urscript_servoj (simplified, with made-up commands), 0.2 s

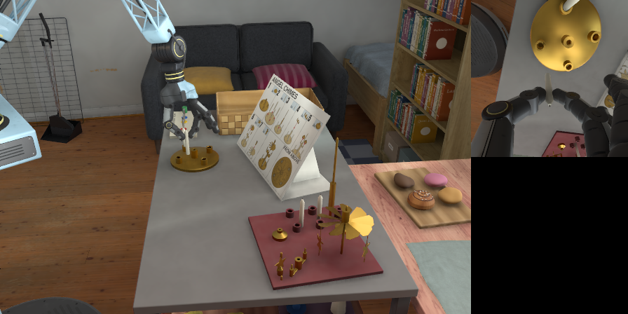R joints 4 35 3 117 -26 28 35, 640 -61 147, 2 -18 -98, 97 -23 6, 7, tips 0 -17 175, 30 94 176, 0 13 177, -30 94 176. Torso joints 588. Camera -62 -1254 798, 53 70 -48, 79 -61 -2
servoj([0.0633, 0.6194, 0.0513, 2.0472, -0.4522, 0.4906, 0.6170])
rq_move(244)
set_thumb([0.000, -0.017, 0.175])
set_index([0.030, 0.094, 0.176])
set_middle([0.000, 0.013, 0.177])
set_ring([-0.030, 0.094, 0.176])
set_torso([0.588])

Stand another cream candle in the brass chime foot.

servoj([-0.0115, 0.6406, 0.0430, 2.0522, -0.4431, 0.4794, 0.6795])
rq_move(255)
set_thumb([0.000, -0.008, 0.171])
set_index([0.030, 0.095, 0.176])
set_middle([0.000, -0.003, 0.170])
set_ring([-0.030, 0.095, 0.176])
